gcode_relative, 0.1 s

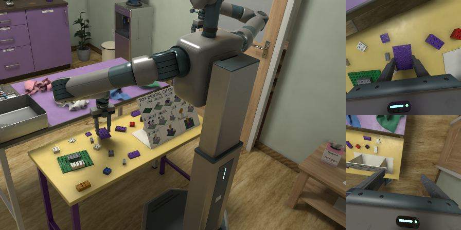R 444 -421 466, 0 0 -100, 0 -100 0, 128. L 491 270 60, 1 0 -100, -20 -98 0, 57. Base. Camera -763 1055 1134, 57 -62 -54, -69 -72 9

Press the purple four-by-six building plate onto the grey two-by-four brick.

T1 G91 G1 X-0.1 Y0.3 Z0.1
T2 G91 G1 X-5.1 Y19.4 Z1.6 A-0.1 B-0.1 C-8.6 S47.0
